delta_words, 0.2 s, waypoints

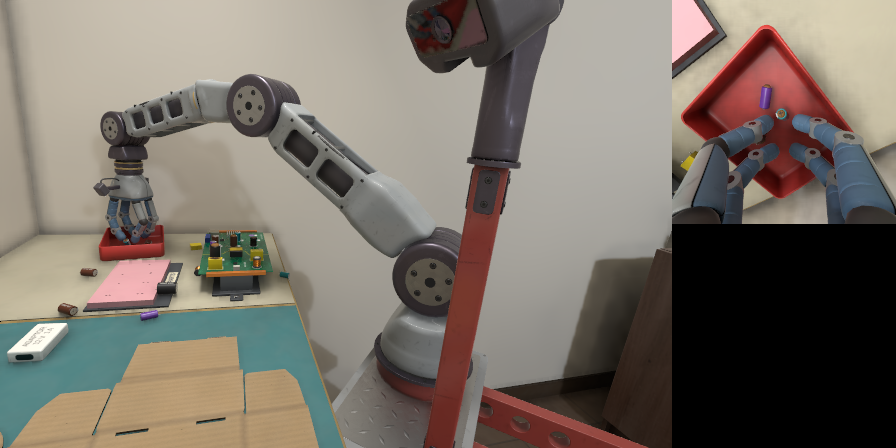R -477 296 848, 0 100 -1, -97 0 25, 20, tips 19 -19 147, 18 17 147, -18 13 146, -18 -14 146. Base. Camera 1129, 2 26 96, 100 -8 0

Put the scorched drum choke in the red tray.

R up 2 open 1t500500500i500501501m500504501r500496501 B500500500
